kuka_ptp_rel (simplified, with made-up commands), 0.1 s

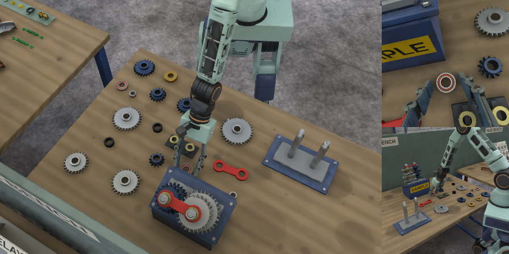R joints 15 42 -3 113 17 -3 -11, 579 -179 28, 44 -18 -88, -38 -92 0, 60. Torso joints 380. Base. Camera 1111 -132 1131, -52 -3 -85, -6 100 0

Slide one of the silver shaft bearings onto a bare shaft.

PTP_REL {A1 -0.15, A2 0.02, A3 -0.12, A4 -0.03, A5 0.07, A6 0.02, A7 0.04}
GRIP(32.6)
